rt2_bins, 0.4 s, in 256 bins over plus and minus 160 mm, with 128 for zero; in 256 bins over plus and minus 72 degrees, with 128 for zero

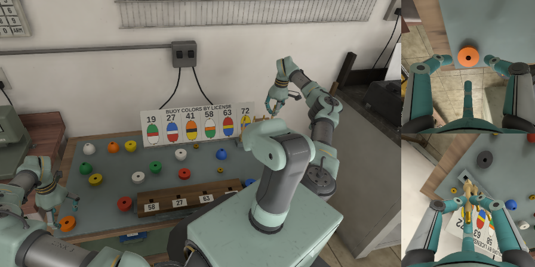R 479 -628 208, 1 0 -100, 16 99 0, 5, tips 0 -11 145, 10 5 146, -9 5 146. L 578 356 84, 0 0 -100, 0 -100 0, 68, tips 0 42 146, 36 -21 147, -36 -21 146. Base. Camera -112 277 890, 61 -48 -63, -59 -80 3

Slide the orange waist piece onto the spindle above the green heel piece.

0 103 197 144 128 128 128 241 128 128 128 128 128 128 128 128 128 128 128 128 128 128 128 132 128 128 128 128 128 128 128 128 128 128 128 128
